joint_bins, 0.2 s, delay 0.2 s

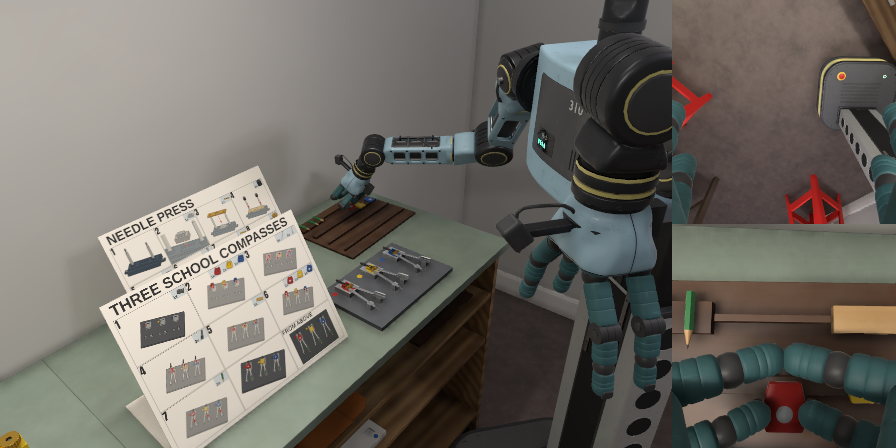R joints -13 34 23 86 21 -61 121, 396 -609 51, 33 -38 -86, -75 -67 0, 0, tips 19 -7 108, 19 7 108, -19 16 109, -19 -15 109. L joints 20 120 -6 105 -58 97 -80, 352 447 469, 0 0 -100, 0 -100 0, 112, tips 19 66 131, 19 -66 131, -19 -66 131, -19 66 131. Torso joints 792. Base. Camera 622 794 814, -12 -85 -51, -98 17 -5

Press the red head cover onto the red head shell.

130 116 113 146 108 115 146 0 128 128 128 128 128 128 128 128 128 128 128 128 127 128 129 128 128 128 128 255 128 128 128 128 128 128 128 128 128 128 128 128 128 128 128 128
